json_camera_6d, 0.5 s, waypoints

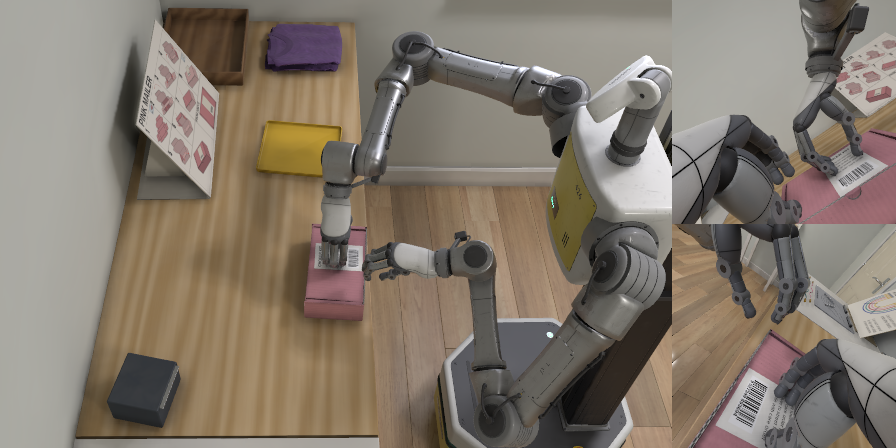R 8 67 1823, -3 64 77, -9 76 -64, 35, tips 14 25 135, 25 76 135, 6 76 135, -11 75 132. L 93 106 1735, -61 43 67, 79 44 43, 26, tips 15 -29 134, 24 -71 136, 7 -72 135, -11 -72 131. Base. Camera 2292, 3 -65 -76
{"right": {"position": [0.008, 0.067, 1.823], "rotation": [0.995, 0.094, -0.034, -0.094, 0.762, -0.640], "gripper": 0.035, "thumb": [0.014, 0.025, 0.135], "index": [0.025, 0.076, 0.135], "middle": [0.006, 0.076, 0.135], "ring": [-0.011, 0.075, 0.132]}, "left": {"position": [0.093, 0.106, 1.735], "rotation": [0.103, -0.788, 0.607, 0.788, 0.438, 0.434], "gripper": 0.026, "thumb": [0.015, -0.029, 0.134], "index": [0.024, -0.071, 0.136], "middle": [0.007, -0.072, 0.135], "ring": [-0.011, -0.072, 0.131]}, "base": [0.000, 0.000, 0.000]}

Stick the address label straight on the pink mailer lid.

{"right": {"position": [0.030, 0.062, 1.816], "rotation": [0.995, 0.091, -0.037, -0.094, 0.764, -0.638], "gripper": 0.032, "thumb": [0.014, 0.027, 0.134], "index": [0.025, 0.075, 0.135], "middle": [0.007, 0.075, 0.135], "ring": [-0.011, 0.075, 0.132]}, "left": {"position": [0.084, 0.180, 1.653], "rotation": [0.284, -0.729, 0.623, 0.704, 0.600, 0.381], "gripper": 0.027, "thumb": [0.015, -0.029, 0.134], "index": [0.025, -0.072, 0.136], "middle": [0.007, -0.071, 0.135], "ring": [-0.011, -0.072, 0.131]}, "base": [0.000, 0.000, 0.000]}
